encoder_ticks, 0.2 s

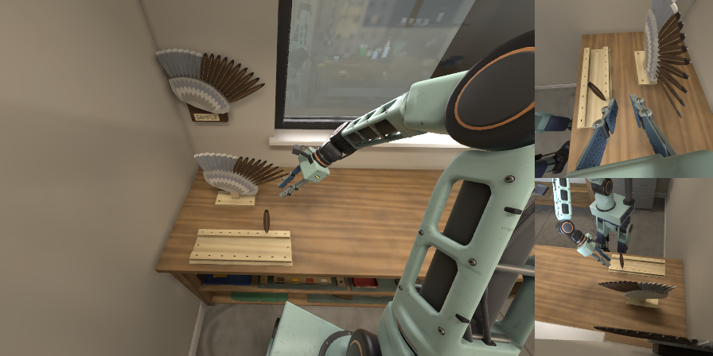R joints -2 28 19 107 34 51 -127, 429 291 233, -17 54 -83, 85 51 15, 30. Torso joints 424. Base. Head 24 45. Camera -6 168 737, 65 29 -71, 41 -91 0
2026,2363,2269,3265,2431,2627,605,30,424,0,0,2048,2320,2559

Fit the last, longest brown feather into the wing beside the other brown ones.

1927,2297,2233,3295,2347,2600,775,30,424,0,0,2048,2319,2559
